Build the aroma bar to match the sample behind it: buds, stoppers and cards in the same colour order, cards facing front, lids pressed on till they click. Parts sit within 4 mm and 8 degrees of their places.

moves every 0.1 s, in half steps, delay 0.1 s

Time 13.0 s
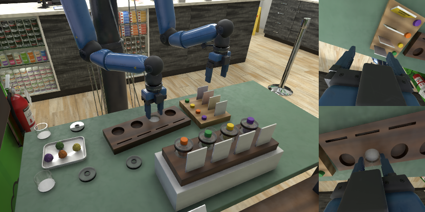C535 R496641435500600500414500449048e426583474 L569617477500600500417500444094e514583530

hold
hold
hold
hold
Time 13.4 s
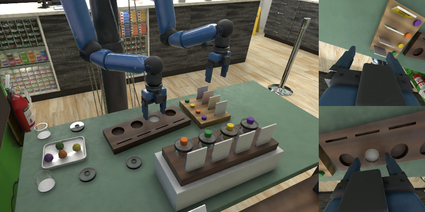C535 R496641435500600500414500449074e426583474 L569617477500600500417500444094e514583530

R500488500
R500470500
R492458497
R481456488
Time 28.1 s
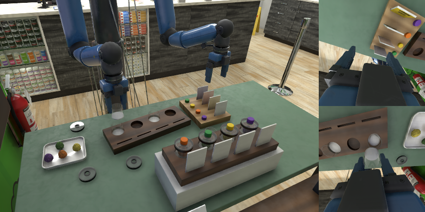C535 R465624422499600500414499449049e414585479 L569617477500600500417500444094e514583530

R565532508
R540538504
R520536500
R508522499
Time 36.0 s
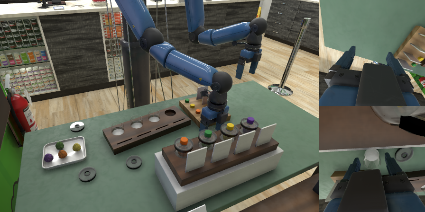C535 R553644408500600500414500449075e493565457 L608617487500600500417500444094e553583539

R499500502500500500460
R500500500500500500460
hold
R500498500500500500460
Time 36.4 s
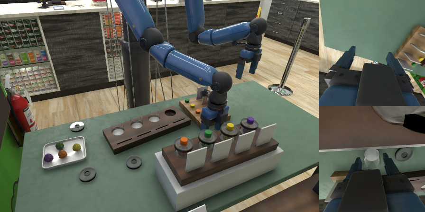C535 R553644408500600500414500449058e493565457 L608617487500600500417500444094e553583539

R499498502500500500460
R499496502500500500490
R498482503500500500490
R494464505500500500490
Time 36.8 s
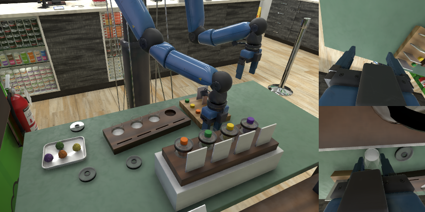C535 R553643408500600500414500449049e492566458 L608617486500600500417500444094e553583539

R480456520
R462456536
R443464557
R430472567
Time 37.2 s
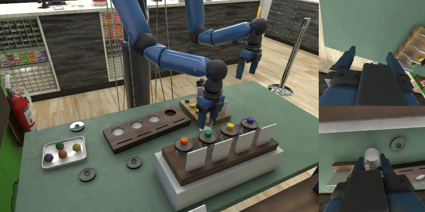C535 R547634414500600500414500449049e486572463 L608617486500600500417500444094e553583539

R424480572
R423484577
R423490577
R425496573
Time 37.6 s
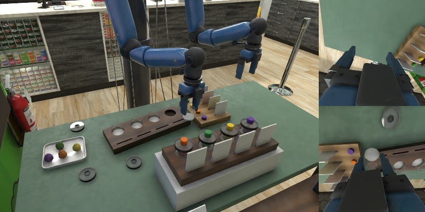C535 R531630430500600499414500449049e470581476 L608617487500600500417500444094e553583539

R430502567
R439510559
R457518542500502500500
R476524524
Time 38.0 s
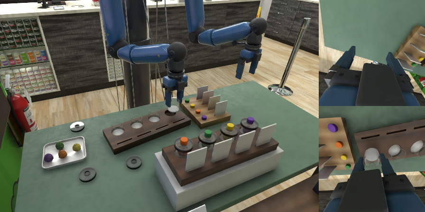C535 R516631443500600500414500449049e454585489 L608617487500600500417500444094e553583539

R489516511
hold
R500500500
hold
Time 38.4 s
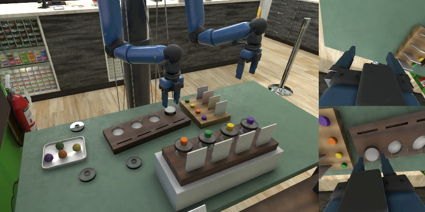C535 R514634445500600500414500449049e450585492 L608617486500600500417500444094e553583539

R500502500
R500508500
R501516498
R501522498
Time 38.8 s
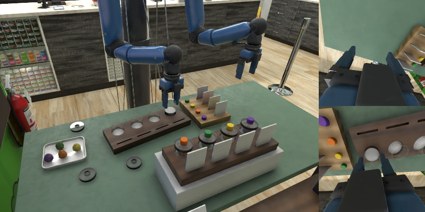C535 R514635445500600500414500449049e450585492 L608617487500600500417500444094e553583539

R501524498
R500524500
R500518500
R499510502
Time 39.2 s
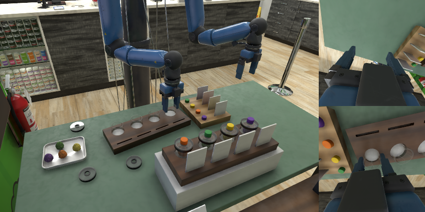C535 R514641445500600500414500449049e450585492 L608617486500600500417500444094e553583539

hold
hold
R500502500502500501517
hold
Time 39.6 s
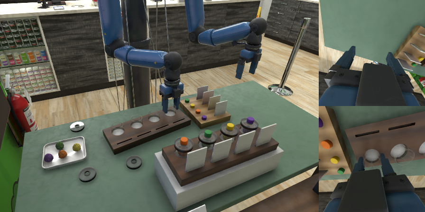C535 R514641445500600500414500449049e450585492 L608617487500600500417500444094e553583539

hold
hold
hold
hold
R499488502
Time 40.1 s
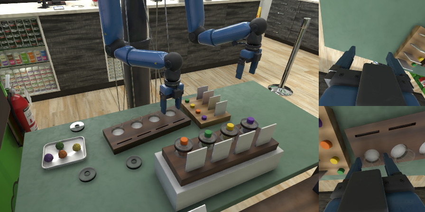C535 R514641445499600500414500449066e450585492 L608617487500600500417500444094e553583539

R499470502
R495458496500498500500
R483458489500494500500
R463464479500490500500
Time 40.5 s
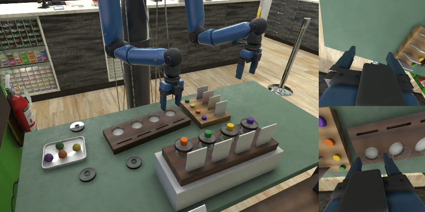C535 R514636445499600500414500449066e450585492 L608617487500600500417500444094e553583539

R440472466500484500500
R423482455500478500500
R414492448500474500500
R408498446500472500500
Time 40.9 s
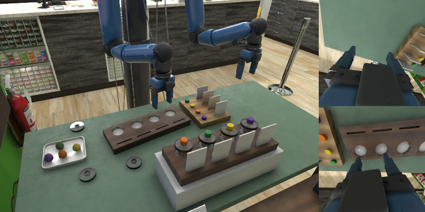C535 R502629438500600500421500439066e448585494 L608617487500600500417500444094e553583539

R409502444499472502500
R409506444499474502500
R406506445499474502500
R406506445499472502500
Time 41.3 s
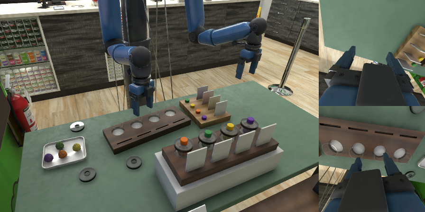C535 R482630426501600501435501424066e448585496 L608617487500600500417500444094e553583539

R407506443499472502500
R407506443498474503500
R407506443498474503500
R407506443499472502500
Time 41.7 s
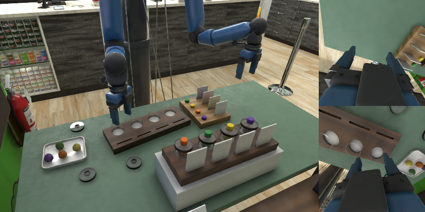C535 R462631414501600500452501412066e450585492 L608617487500600500417500444094e553583539

R407506443499472502500
R407506443499474502500
R407506443499474502500
R407506443499472502500
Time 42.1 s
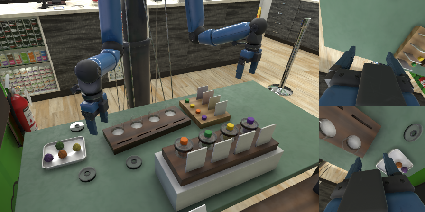C535 R442632402501600500471500404066e448584481 L608617487500600500417500444094e553583539

R408508446500472503500
R412514447500474503500
R420520450499478502500
R437524461499482502500
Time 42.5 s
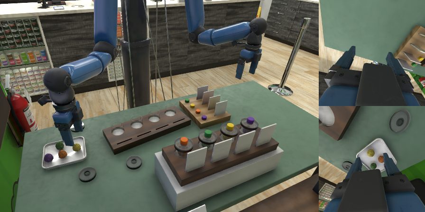C535 R422635390500600501491501400066e443581467 L608617487500600500417500444094e553583539

R458528475499488502500
R477522487499494502500
hold
R498500499
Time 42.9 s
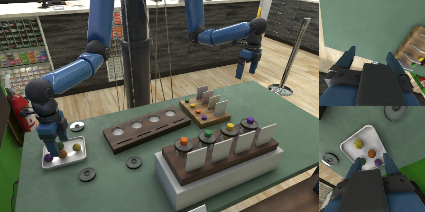C535 R412640384500600501501501400066e438578459 L608617486500600500417500444094e553583539

hold
hold
R502518501500500500480
R503536502
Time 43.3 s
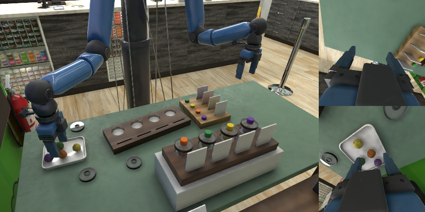C535 R412640384500600500501500400066e438578459 L608617487500600500417500444094e553583539

R502538501
R500530500
R500516500
hold
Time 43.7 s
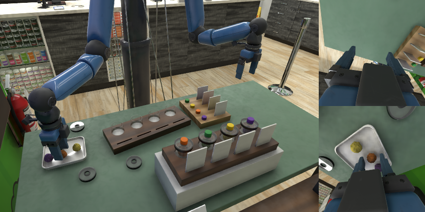C535 R412648384500600501501501400046e438578459 L608617486500600500417500444094e553583539

hold
hold
hold
R500500500500500500494
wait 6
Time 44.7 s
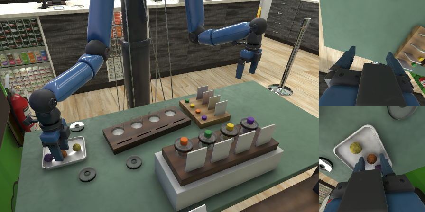C535 R413648384500600500501500400046e438578459 L608617487500600500417500444094e553583539

hold
R500500500500500500494
hold
R499498502500500500494
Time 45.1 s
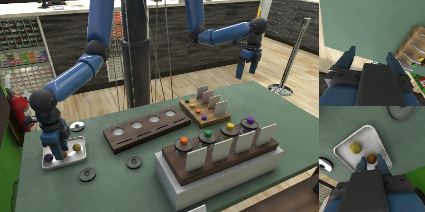C535 R413648384500600500501500400034e438578459 L608617487500600500417500444094e553583539

hold
R500500500500500500494
hold
hold
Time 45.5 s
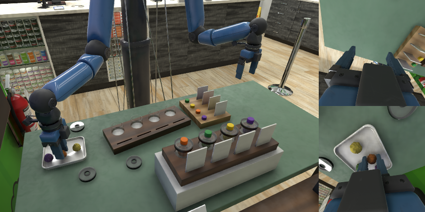C535 R412648384500600500501500400028e438578459 L608617487500600500417500444094e553583539

hold
R502488501
R502468501
R506456505500504500500
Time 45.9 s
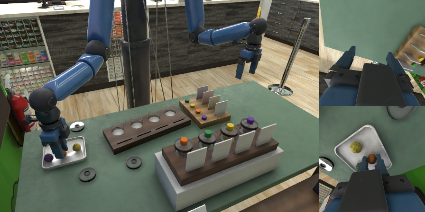C535 R413645384500600500501500400028e438578459 L608617486500600500417500444094e553583539

R519452512500510500500
R534456521500518500500
R549462531500528500500
R557468537501534498500
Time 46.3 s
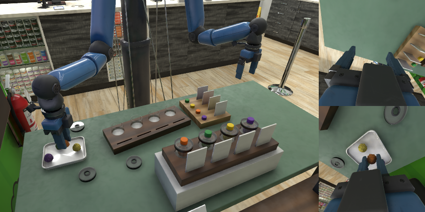C535 R418637387499600500490500400028e440580463 L608617486500600500417500444094e553583539

R562474538501536498500
R563480539501536498500
R563486539501536498500
R563488539501538498500
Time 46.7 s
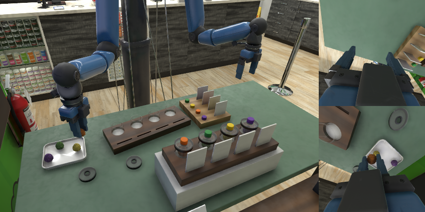C535 R432631396500600500464500407028e445583473 L608617487500600500417500444094e553583539

R563488539500538500500
R563490539500536500500
R562492538501536498500
R560496537500536497500
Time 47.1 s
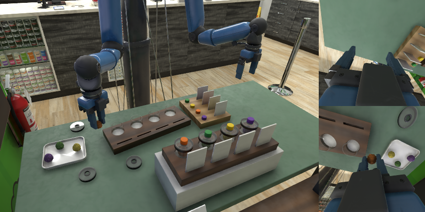C535 R445629404499600500439499421028e449584482 L608617487500600500417500444094e553583539

R559500535501534498500
R549508531500528500500
R537516524500522500500
R523526516501514498500
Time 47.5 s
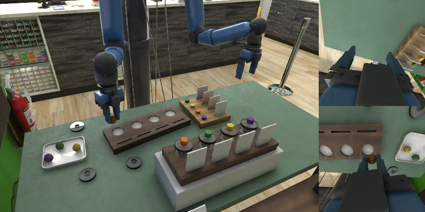C535 R457630412499600500422499437028e450585489 L608617487500600500417500444094e553583539

R511534506
R502530501498502499500
R500514500
R500502500500500500500
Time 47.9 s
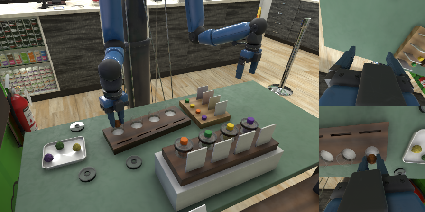C535 R459636413500600500419500441028e449585492 L608617486500600500417500444094e553583539

hold
hold
R500500500500500500518
hold
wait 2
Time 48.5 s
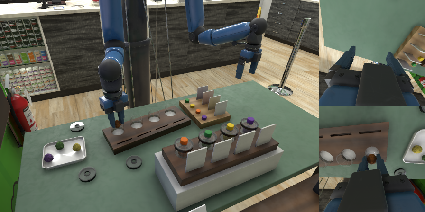C535 R459636413500600500419500441028e449585492 L608617487500600500417500444094e553583539

hold
hold
hold
hold
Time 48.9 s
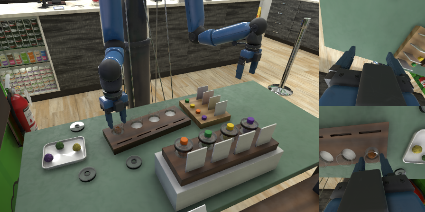C535 R459636413500600500419500441046e449585492 L608617487500600500417500444094e553583539

hold
R494482498
R485466493
R464466482500502500500
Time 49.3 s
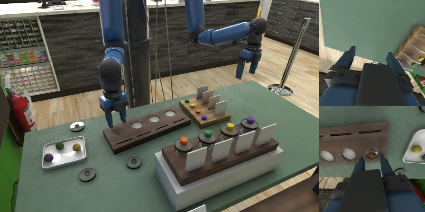C535 R458633412500600500419500441046e450585491 L608617487500600500417500444094e553583539

R441476472500504500500
R417488466500504500500
R401500464500504500500
R396508465500506500500
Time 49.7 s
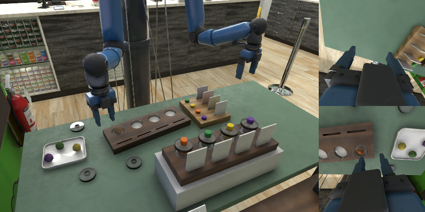C535 R447629407500600500418500443046e449585486 L608617487500600500417500444094e553583539

R395512466499506502500
R395516466500506503500
R396520467500504503500
R402524469499504502500
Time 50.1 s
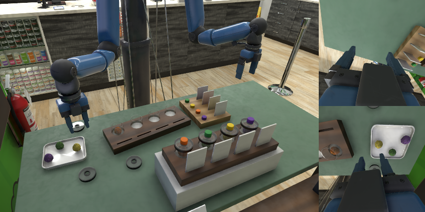C535 R424632400501600500416501446046e445583476 L608617487500600500417500444094e553583539

R412528472499504502500
R438532479
R464532487499502502500
R485520493
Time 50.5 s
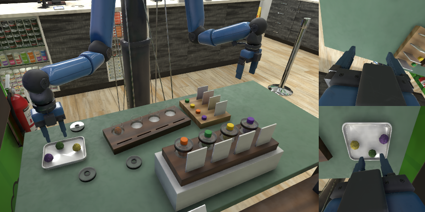C535 R405638394501600500414501448046e438581467 L608617486500600500417500444094e553583539

hold
hold
hold
hold
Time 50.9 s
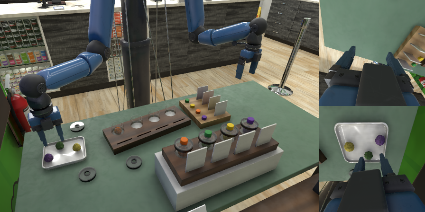C535 R404640393500600500414500449046e437580466 L608617487500600500417500444094e553583539

hold
R507504508
R513510515
R513520513
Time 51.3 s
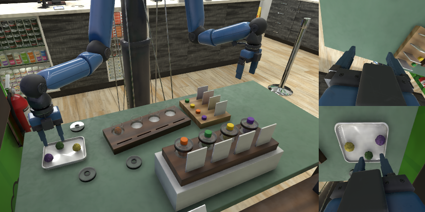C535 R405641394500600500414500449046e438581468 L608617486500600500417500444094e553583539

R505528506
R502530501
R500528500
R500516500
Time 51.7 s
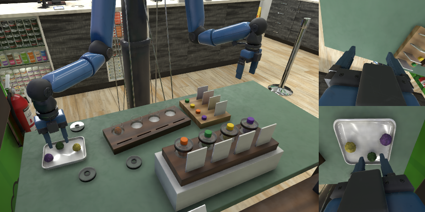C535 R406646395500600500414500449046e438581468 L608617487500600500417500444094e553583539

hold
hold
hold
R500500500
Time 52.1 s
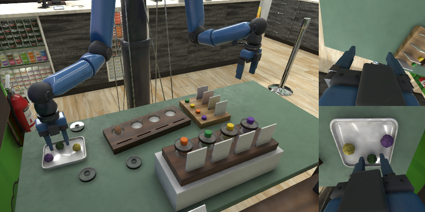C535 R406648395500600500414500449046e438581468 L608617486500600500417500444094e553583539

R500500500500500500494
hold
hold
R500500500500500500494
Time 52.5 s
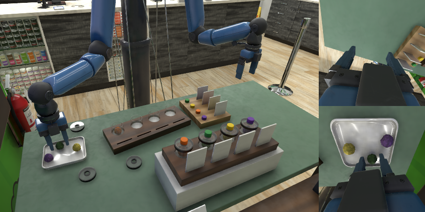C535 R406648395500600500414500449040e438581468 L608617487500600500417500444094e553583539

hold
R500498500500500500494
hold
R500500500500500500494
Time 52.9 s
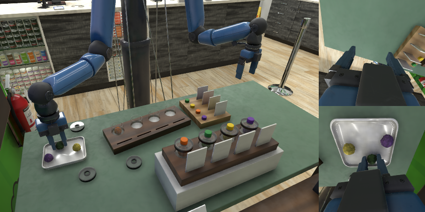C535 R406648395500600500414500449030e438581468 L608617487500600500417500444094e553583539

hold
hold
R500488500
R502470501
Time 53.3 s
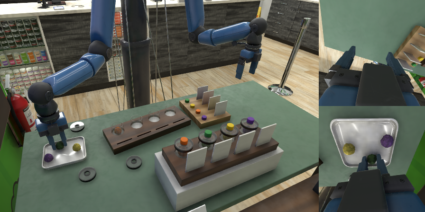C535 R406648395500600500414500449029e438581468 L608617486500600500417500444094e553583539

R512458507
R531458516
R554462525
R577466532
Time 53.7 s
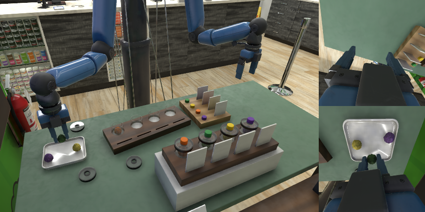C535 R410640397500600499414499449029e440582471 L608617486500600500417500444094e553583539

R590472537
R597476538
R599478536501500498500
R599480536
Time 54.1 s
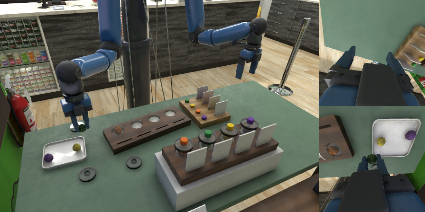C535 R433633406499600499414499449029e448585484 L608617487500600500417500444094e553583539

R599480536
R599480536
R600482537
R602486539
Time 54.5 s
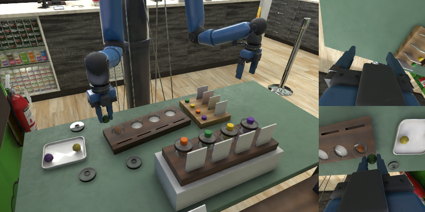C535 R452629413499600499414499449029e449585491 L608617486500600500417500444094e553583539

R597492538
R590500534
R575510531
R553522523
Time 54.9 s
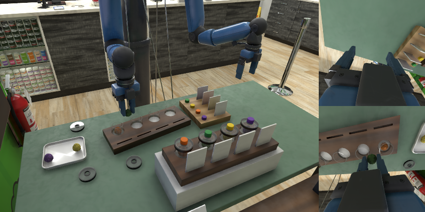C535 R472628421499600500414499449029e448585496 L608617487500600500417500444094e553583539

R530532513
R512538507
R503532502
R500516500
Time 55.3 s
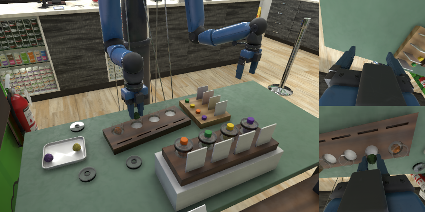C535 R478635424500600500414500449029e447585497 L608617487500600500417500444094e553583539

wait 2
R500498500500500500517
hold
R500500500
hold
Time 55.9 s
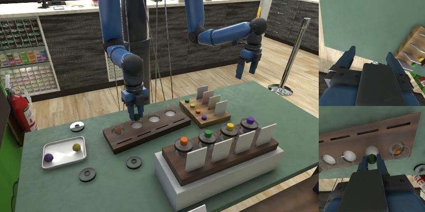C535 R478636424500600500414500449029e447585498 L608617487500600500417500444094e553583539

hold
hold
hold
hold
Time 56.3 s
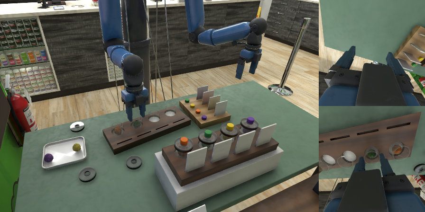C535 R478636424500600500414500449046e447585498 L608617487500600500417500444094e553583539

R494484498
R488468493
R471468482
R451476472
